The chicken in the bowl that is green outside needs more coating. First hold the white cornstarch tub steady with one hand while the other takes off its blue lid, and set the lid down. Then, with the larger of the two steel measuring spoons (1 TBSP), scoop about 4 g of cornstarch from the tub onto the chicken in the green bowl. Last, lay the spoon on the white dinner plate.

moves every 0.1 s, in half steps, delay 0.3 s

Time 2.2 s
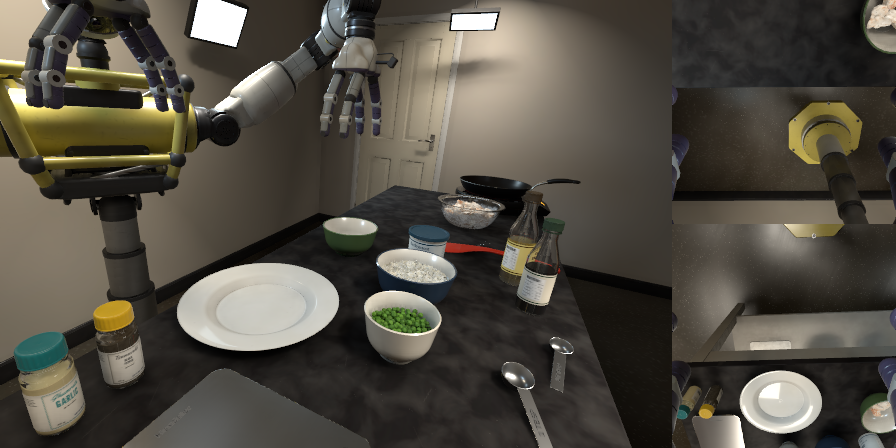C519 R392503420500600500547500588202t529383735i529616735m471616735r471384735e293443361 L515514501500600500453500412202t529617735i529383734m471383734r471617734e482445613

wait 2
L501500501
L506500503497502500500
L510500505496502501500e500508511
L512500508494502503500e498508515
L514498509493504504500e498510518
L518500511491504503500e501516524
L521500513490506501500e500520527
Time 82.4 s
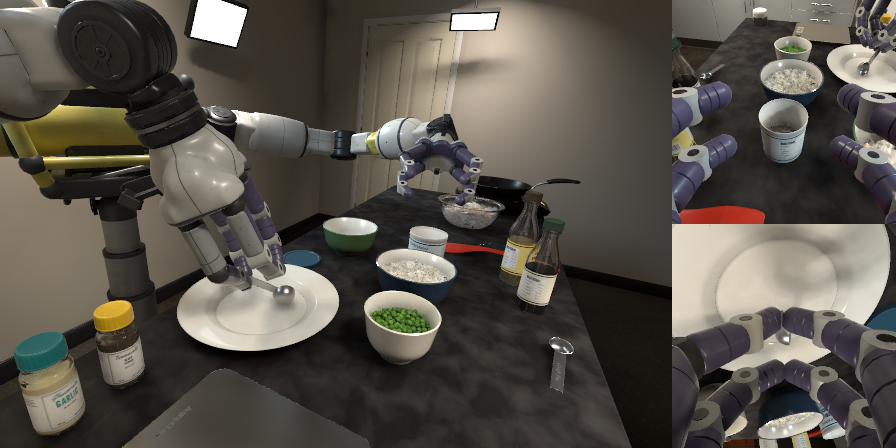C519 R472568368535590528480478596000t530488734i529511734m471511733r471490734e326503349 L566542446473534410404499529102t529564734i529436735m471436734r471563734e512537608

Rt500504499i501496498m500495498r500505498
hold
Rm500496498r500504498
Rt500503499i500497499m500497499r500503499
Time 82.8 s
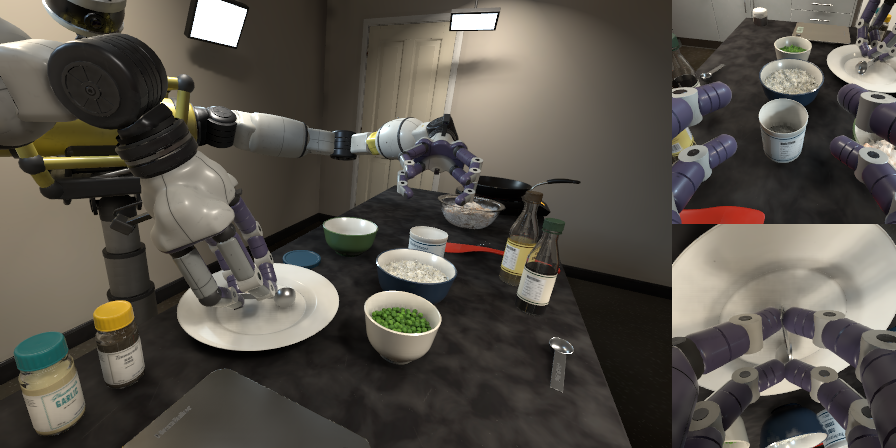C519 R470574367534589529479477595000t530488734i529511734m471511734r471490734e324507347 L566542446472534410404499529102t529564734i529436735m471436734r471563734e512537608

Rt500501500i500499500m500499500r500501500
Rt500499500i500501500m500501500r500499500
Rt500497500i500503500m500503500r500497500
Rt500495500i500505500m500505500r500495500
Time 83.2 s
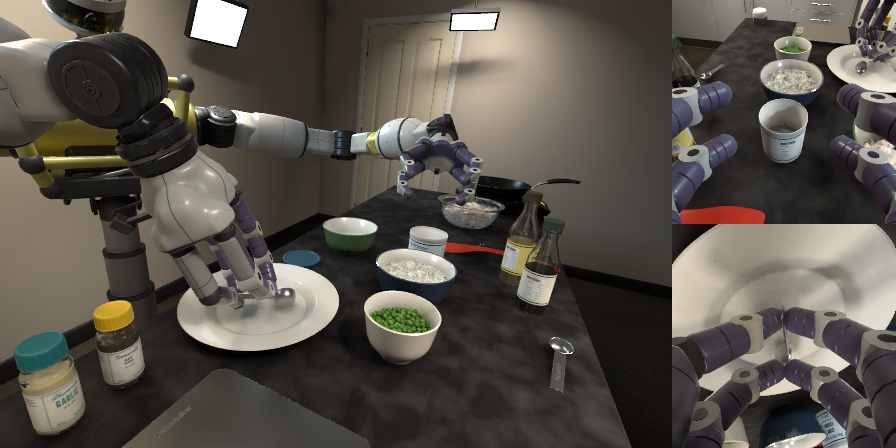C519 R470574367534590529479477595000t530488735i529512734m471512734r471489734e324507347 L566542446472534410404499529102t529564734i529436735m471436734r471563734e512537608

Rt500489499i500511500m500510500r500489500
Ri500509500
Rt500495500m500506501
hold
R500494500499500499500
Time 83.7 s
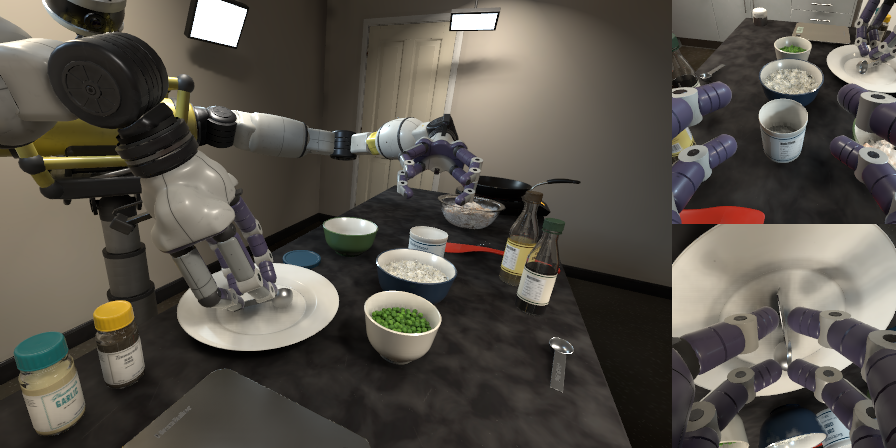C519 R470574367534590529479477595016t530479734i529520734m471519734r471481734e324507347 L566542446472534410404499529102t529564734i529436735m471436734r471563734e512537608

R500486500497500500500m500501500r500499500
R499474501
R497462500
R496452498
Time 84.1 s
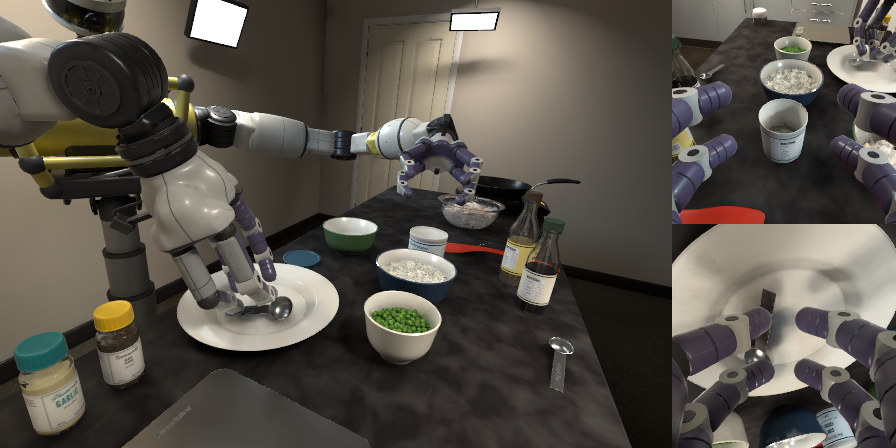C519 R470573367534590528479478595022t530476735i529524734m471523735r471477734e324506347 L566542446472534410404499529102t529564734i529436735m471436734r471563734e512537608

R495442494
R494432497500500500500
R495420494
R492408494
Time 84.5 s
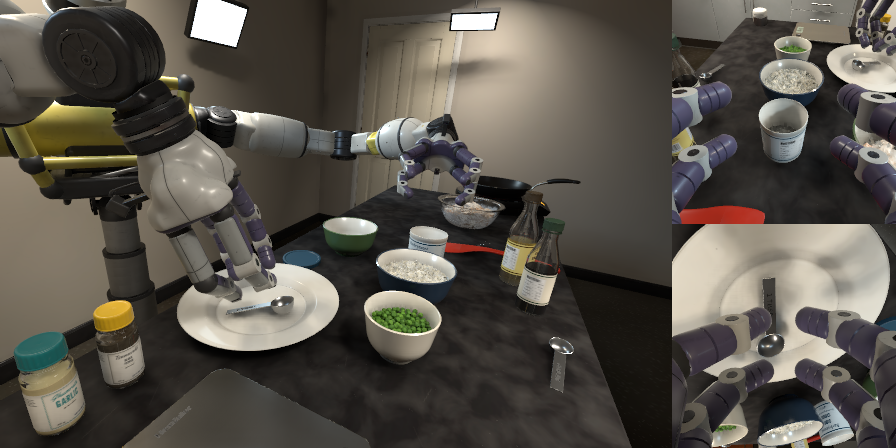C519 R469565367534590527479479595022t530476735i529524734m471524735r471476734e323501348 L566542446472534410404499529102t529564734i529436735m471436734r471563734e512537608

R489404491
R490408493
R493418493
R495438494
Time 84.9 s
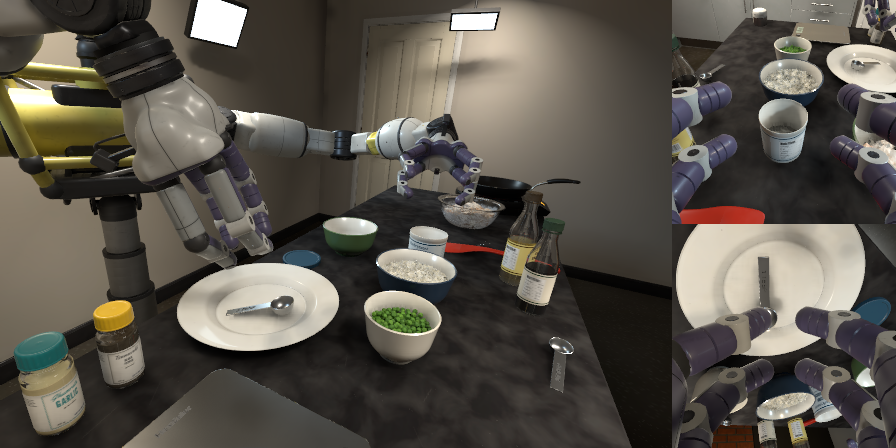C519 R467547366534590527479479596022t530476735i529524734m471524735r471476734e323492350 L566542446472534410404499529102t529564734i529436735m471436734r471563734e512537608

R496462496
R499484499
hold
hold
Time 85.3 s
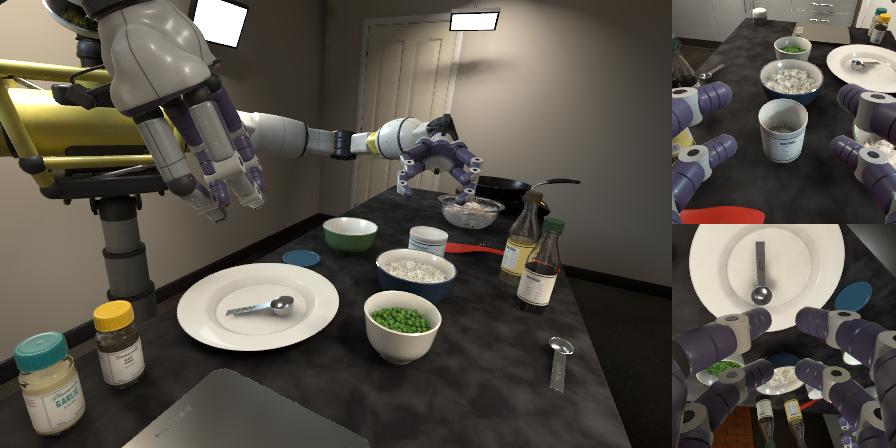C519 R466531364534590527479479595022t530476735i529524734m471524735r471476734e324485353 L566542446472534410404499529102t529564734i529436735m471436734r471563734e512537608

hold
hold
hold
hold
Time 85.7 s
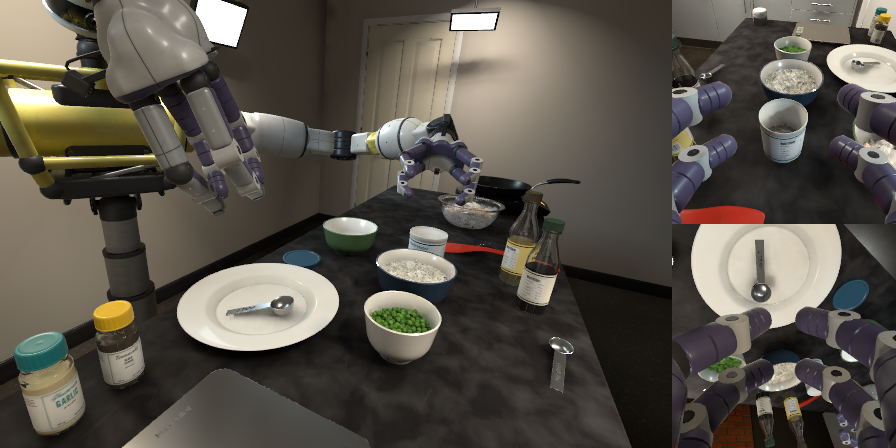C519 R466530364534590527479479595022t530476735i529524734m471524735r471476734e324485353 L566542446472534410404499529102t529564734i529436735m471436734r471563734e512537608

hold
hold
hold
hold
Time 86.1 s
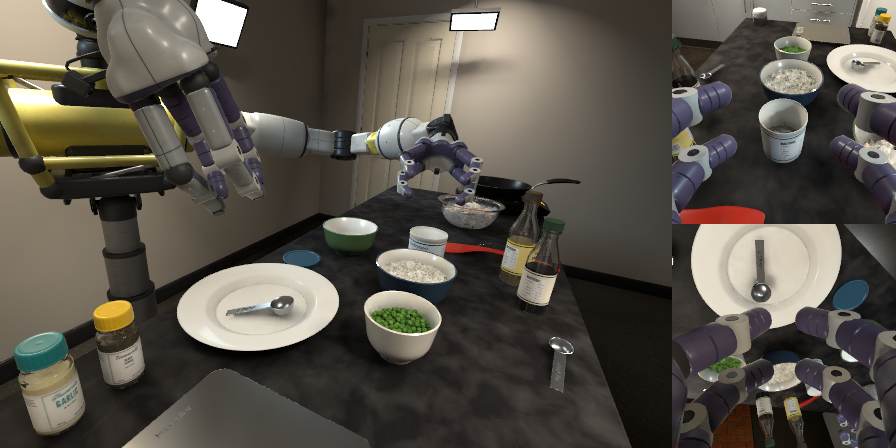C519 R466530364534590527479479595022t530476735i529524734m471524735r471476734e324485353 L566542446472534410404499529102t529564734i529436735m471436734r471563734e512537608

hold
hold
hold
hold
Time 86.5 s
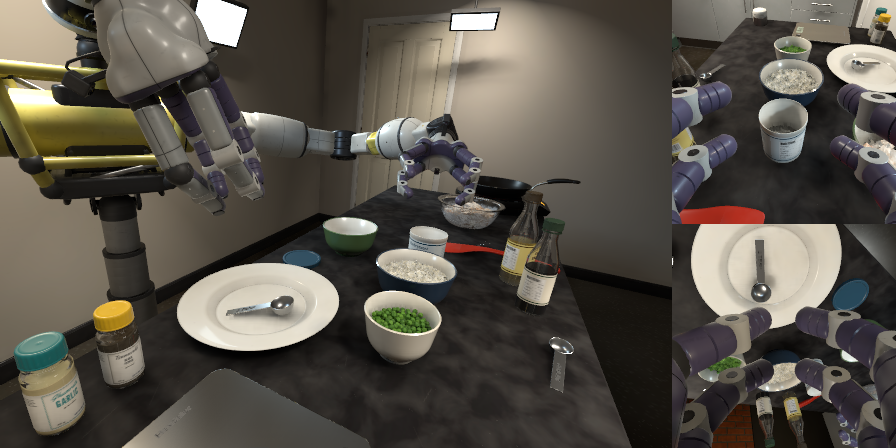C519 R466530364534590527479479595022t530476735i529524734m471524735r471476734e324485353 L566542446472534410404499529102t529564734i529436735m471436734r471563734e512537608

done
